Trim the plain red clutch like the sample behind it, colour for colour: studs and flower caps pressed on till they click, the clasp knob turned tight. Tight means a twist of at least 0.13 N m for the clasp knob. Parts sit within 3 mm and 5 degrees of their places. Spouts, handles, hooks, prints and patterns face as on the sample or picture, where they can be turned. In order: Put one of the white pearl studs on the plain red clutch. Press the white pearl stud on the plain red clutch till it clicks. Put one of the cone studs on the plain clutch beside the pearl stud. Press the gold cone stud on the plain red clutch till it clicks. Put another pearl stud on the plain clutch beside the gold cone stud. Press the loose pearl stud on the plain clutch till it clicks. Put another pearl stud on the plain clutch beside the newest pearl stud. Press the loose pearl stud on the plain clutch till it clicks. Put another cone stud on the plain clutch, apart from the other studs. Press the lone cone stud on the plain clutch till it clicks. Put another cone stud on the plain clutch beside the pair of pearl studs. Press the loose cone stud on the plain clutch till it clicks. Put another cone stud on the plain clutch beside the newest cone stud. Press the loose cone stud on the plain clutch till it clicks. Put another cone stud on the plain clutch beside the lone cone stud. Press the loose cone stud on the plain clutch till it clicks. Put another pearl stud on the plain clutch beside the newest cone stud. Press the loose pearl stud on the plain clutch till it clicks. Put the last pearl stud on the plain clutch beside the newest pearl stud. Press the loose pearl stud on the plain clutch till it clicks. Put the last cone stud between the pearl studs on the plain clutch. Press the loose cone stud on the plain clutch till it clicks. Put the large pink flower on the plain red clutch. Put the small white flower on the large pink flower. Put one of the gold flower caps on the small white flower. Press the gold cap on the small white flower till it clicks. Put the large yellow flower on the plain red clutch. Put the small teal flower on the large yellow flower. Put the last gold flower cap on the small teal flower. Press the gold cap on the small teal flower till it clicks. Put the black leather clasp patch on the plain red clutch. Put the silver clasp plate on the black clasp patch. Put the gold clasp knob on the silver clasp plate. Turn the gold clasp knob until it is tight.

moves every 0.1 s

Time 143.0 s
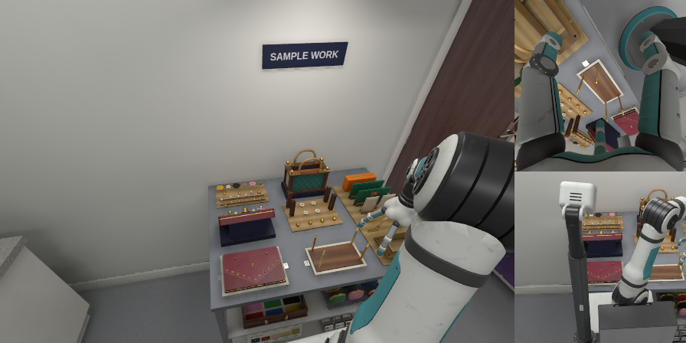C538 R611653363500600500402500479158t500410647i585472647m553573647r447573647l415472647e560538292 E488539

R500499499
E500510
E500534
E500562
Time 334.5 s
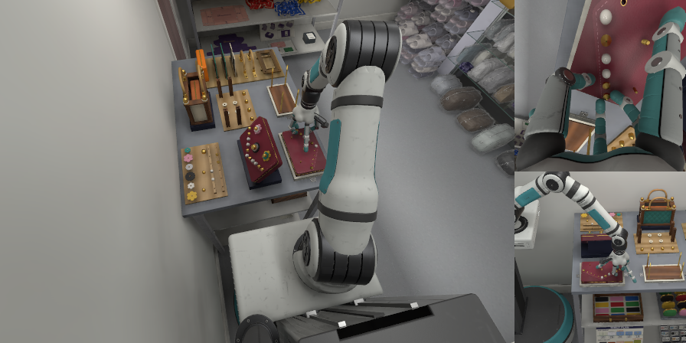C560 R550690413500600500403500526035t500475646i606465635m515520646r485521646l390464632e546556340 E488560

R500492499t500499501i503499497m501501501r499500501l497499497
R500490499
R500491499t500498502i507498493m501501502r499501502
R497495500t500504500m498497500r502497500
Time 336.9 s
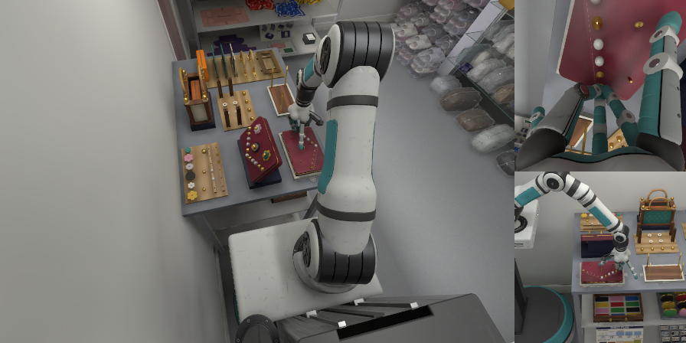C560 R545689416500600501403500526000t500495646i604466637m507505651r497503650l393465634e543557342 E488560

R501523497i505498496m492493495l500499500
R501524497
hold
hold
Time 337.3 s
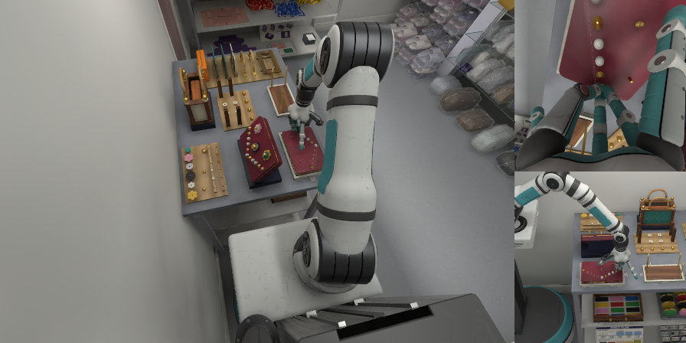C559 R545689416500600501403500526000t500495646i609465633m507505651r497504649l393465634e543557342 E488560

R501518497t500504498m494495496r504496497l499500500
R501512497t500501499i499500501m498499499r501499499
R501506496t500499500m500501500r499501501
R501500496m501502498r499501500
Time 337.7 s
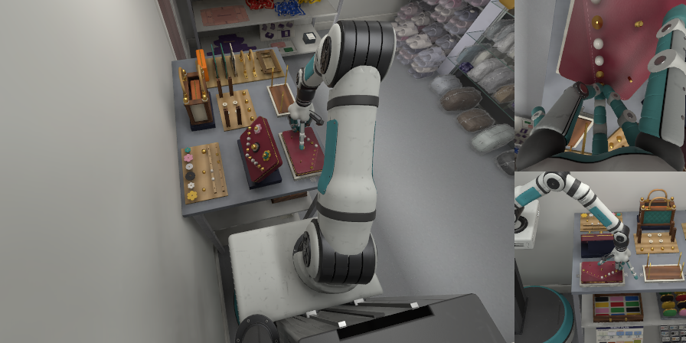C560 R545688415500600500403500526000t500494646i608465633m508506651r496504650l393465635e543557340 E488560

R501495497t500499500r498503499
R501489497t500499500m501502499r499502498
R501484498t500497500i501500500m502504499r497504496l498499498
R501483499t500493500i503499498m501505498r496507497l496499497
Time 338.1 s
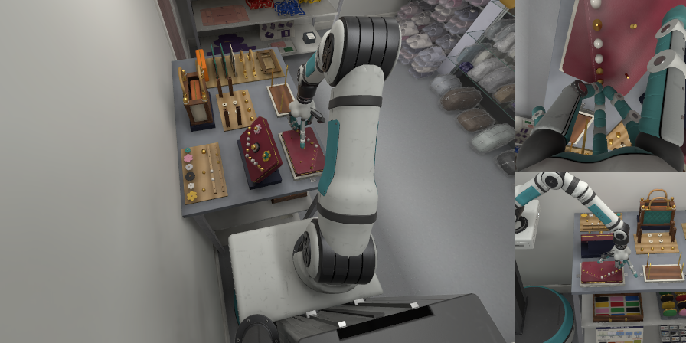C560 R545684414500600500403500526004t500491646i608465634m510508648r494507647l394465635e543554338 E488560

R500487499t500490500i504499497m502507498r495508498
R500491499t500491500m502506499r495507500
R500495499i503499497l496499496
hold
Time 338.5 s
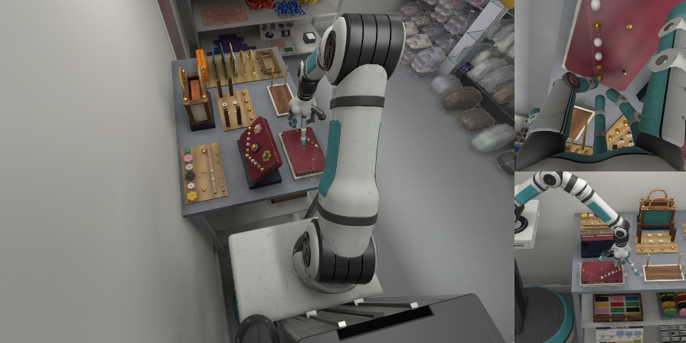C560 R545681414500600500403500526021t500481646i610464631m511514647r489514646l390464631e543552336 E488560

Ri503499497m500501500r500501500
R501500499
hold
hold
hold
R501500499
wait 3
Rt500497502m502503502r498503502
